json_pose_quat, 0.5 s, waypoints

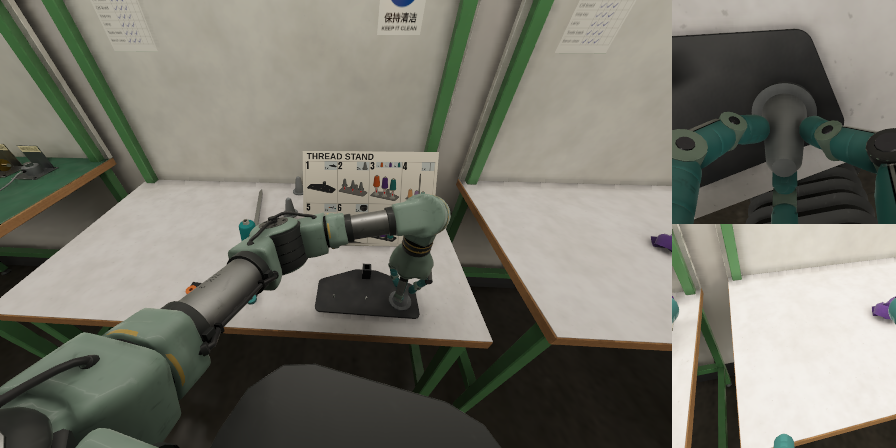R 461 -472 356, 94 -3 -34, -20 -86 -47, 142, tips 0 -82 147, 71 41 147, -71 41 147. L 504 -49 63, 0 0 -100, 24 -97 0, 26, tips 0 21 146, 18 -10 146, -19 -10 147. Base. Head 15 40. Camera 106 19 591, 73 20 -65, 26 -97 0
{"right": {"position": [0.461, -0.472, 0.356], "rotation": [0.139, -0.788, 0.227, -0.556], "gripper": 0.142, "thumb": [0.000, -0.082, 0.147], "index": [0.071, 0.041, 0.147], "middle": [-0.071, 0.041, 0.147]}, "left": {"position": [0.504, -0.049, 0.063], "rotation": [0.002, -0.993, -0.121, 0.000], "gripper": 0.026, "thumb": [0.000, 0.021, 0.146], "index": [0.018, -0.010, 0.146], "middle": [-0.019, -0.010, 0.147]}, "base": [0.000, 0.000, 0.000], "head": [0.259, 0.704]}

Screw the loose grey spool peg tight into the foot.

{"right": {"position": [0.461, -0.472, 0.357]}, "left": {"rotation": [-0.001, -0.834, -0.552, 0.000], "gripper": 0.035, "thumb": [0.000, 0.024, 0.146], "index": [0.022, -0.013, 0.146], "middle": [-0.022, -0.012, 0.147]}}
